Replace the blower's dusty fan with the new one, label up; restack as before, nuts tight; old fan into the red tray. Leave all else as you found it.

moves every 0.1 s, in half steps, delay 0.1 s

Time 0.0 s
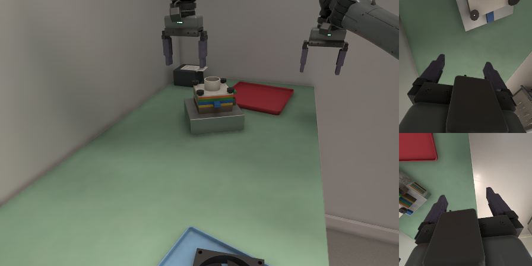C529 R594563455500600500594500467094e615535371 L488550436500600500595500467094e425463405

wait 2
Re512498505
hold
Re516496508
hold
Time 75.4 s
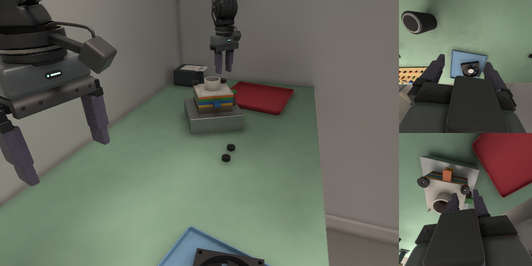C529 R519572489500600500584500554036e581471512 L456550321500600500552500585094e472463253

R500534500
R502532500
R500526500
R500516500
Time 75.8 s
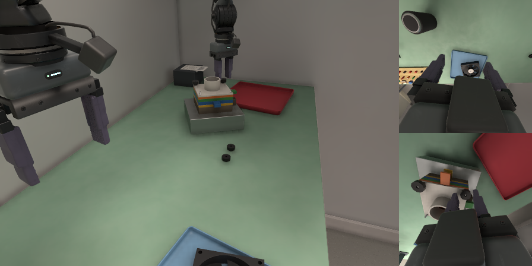C529 R519579489500600500584500554036e580475512 L456550320500600500552500585094e472463253

R498508500
R500502500
hold
hold
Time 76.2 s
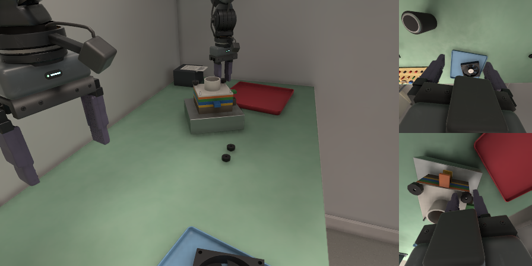C529 R519580489500600500584500554036e579475512 L456550320500600500552500585094e472463253

R500500500500500500464
hold
hold
hold
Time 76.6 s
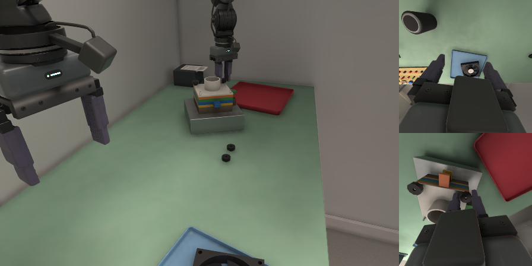C529 R519580489500600500584500554024e579475512 L456550321500600500552500585094e472463253

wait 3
R500504500
R500506500500494500500
R500508500500454502500e496494501
R500508500500410502500e490492500
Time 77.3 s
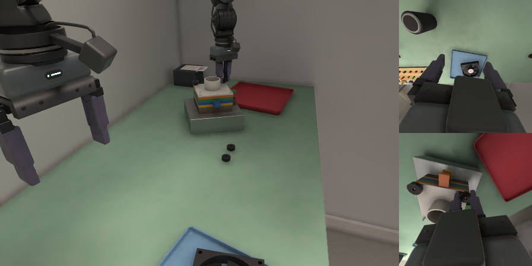C529 R519580489500600500580500560024e579474512 L456550321500600500552500585094e472463253

R500508500500392500500e492490502
R500508500500390502500e494490501
R500508500500390502500
R500508500500388500500
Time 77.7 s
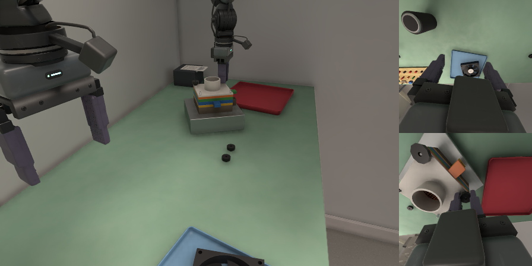C529 R519580489500600500513500599024e577472512 L456551321500600500552500585094e472463253

R500506500500388500500
R500504500500388502500e490486500
R500504498500390502500
R500502498500390500500
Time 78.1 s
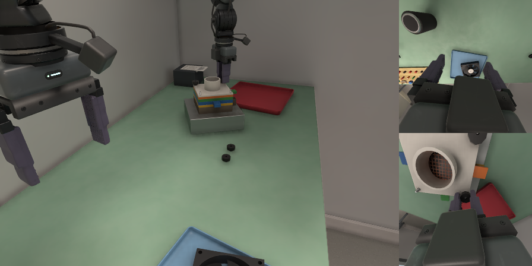C529 R519580489500600500427500568024e575469512 L456550321500600500552500585094e472463253

R500500498500388500500
R500500498498388500500e490486500
R500500498498390500500
R500500498498390500500
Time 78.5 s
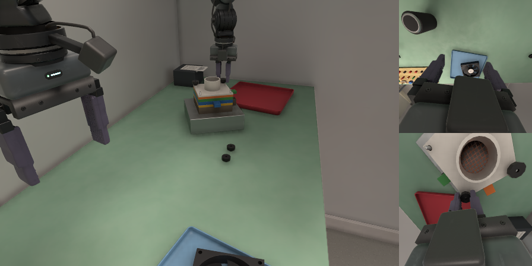C529 R519580489500600500400500500024e574466512 L456550321500600500552500585094e472463253

R500500498498390500500
R500500498498390500500
R500500498500390500500e502504500
R500500498500390500500
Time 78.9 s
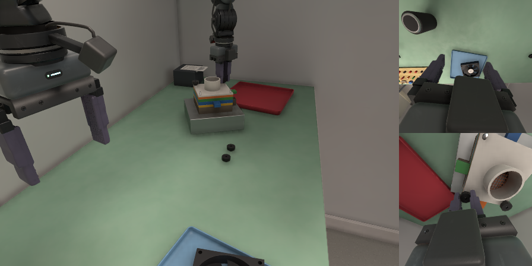C529 R519580489500600500434500425024e573465512 L456550321500600500552500585094e472463253

R500500500498390500500
R500498500500390500500e506504501
R500498500500390500500
R500498500500390500500
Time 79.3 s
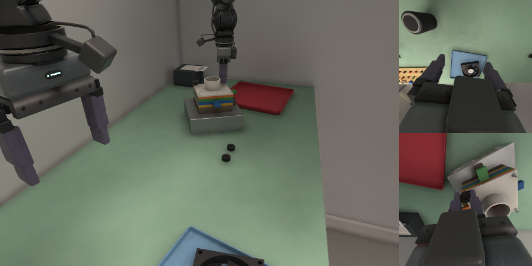C529 R519580489500600500512500401024e573465512 L456550320500600500552500585094e472463253

R500498500500390500500e502504500
R500498500500390500500
R500498500500390500500
R500498500500398500500
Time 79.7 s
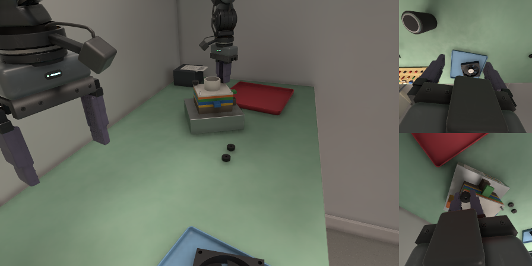C529 R519580489500600500582500443024e573465512 L456550320500600500552500585094e472463253

R500498500500436500500
hold
hold
hold
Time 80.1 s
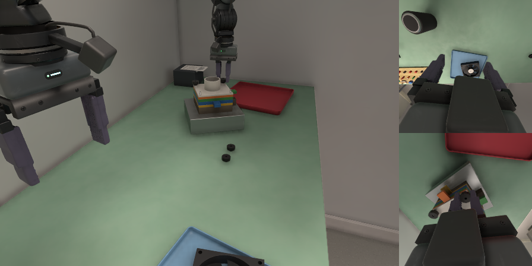C529 R519580489500600500598500479024e572464512 L456550320500600500552500585094e472463253

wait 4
R500498500500500500510
R500498500500500500508
hold
hold
R500498500500524500500
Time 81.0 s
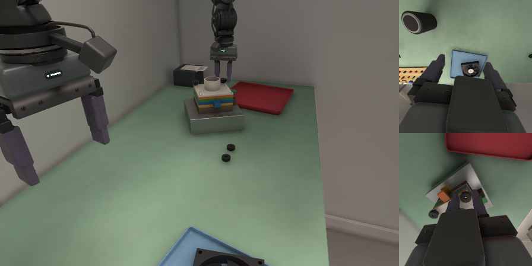C529 R519580489500600500598500479034e572464512 L456550321500600500552500585094e472463253

R500500500500570500500
R500500500500600500500e508510500
R500500500500608500500
R500500500500610500500
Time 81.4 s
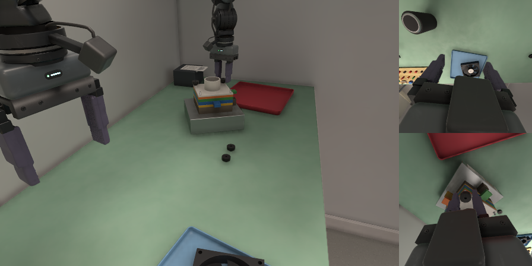C529 R519580489500600500571500430032e574466512 L456550321500600500552500585094e472463253

R502502500500610500500
R500500500500610500500e508510500
R500500500500610500500
R500500500500610500500
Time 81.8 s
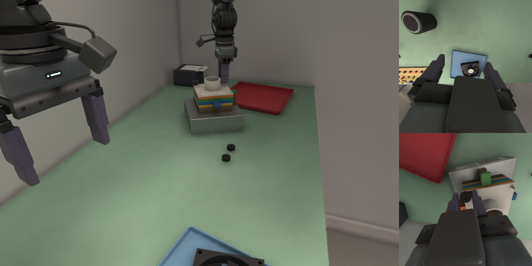C529 R519580489500600500484500401032e576469512 L456550321500600500552500585094e472463253

R500500500498610500500
R498500500500610500500e504508499
R500500500500610500500
R498500500500610500500
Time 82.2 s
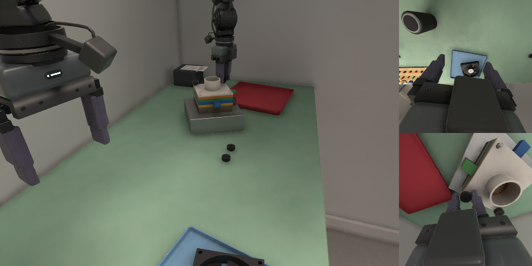C529 R519580489500600500422500438032e578472512 L456550321500600500552500585094e472463253

R502500500500610498500
R500500500500610500500e504506499
R500500500500610500500
R500500500500610500500
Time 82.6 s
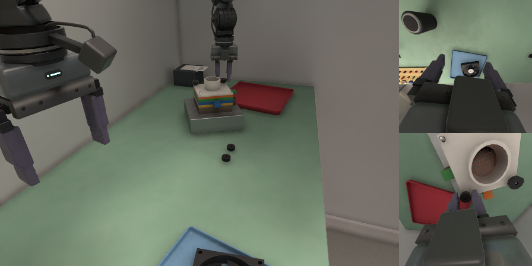C529 R519580489500600500404500528032e579474512 L456550321500600500552500585094e472463253

R500500500500610500500
R500500500500610500500
R500500500500610500500e502506500
R500500500498608500500
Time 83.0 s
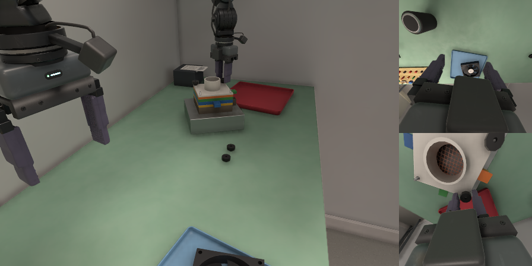C529 R519580489500600500448500585032e581477511 L456550320500600500552500585094e472463253

R498498500498608500500
R500500500500610498500
R500502500500610500500e501506498
R500500500500610500500
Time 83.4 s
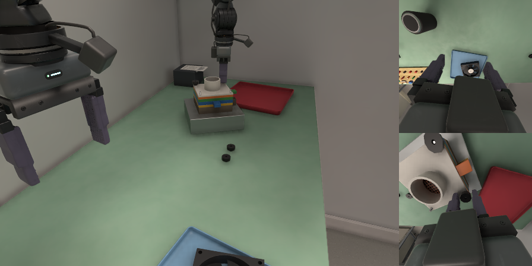C529 R519580489500600500529500596032e582478511 L456550320500600500552500585094e472463253

R502500500500610500500
R500500500500586500500
R500500500500540500500
hold
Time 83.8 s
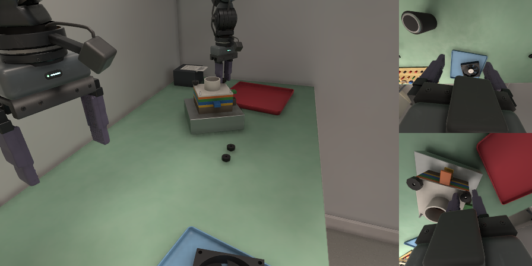C529 R519580489500600500584500555032e583480510 L456550320500600500552500585094e472463253

hold
hold
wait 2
R500502500
hold
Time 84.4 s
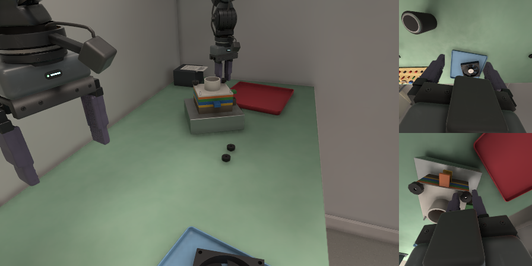C529 R519580489500600500584500554032e583480510 L456550321500600500552500585094e472463253

hold
hold
R500500500500500500488
hold
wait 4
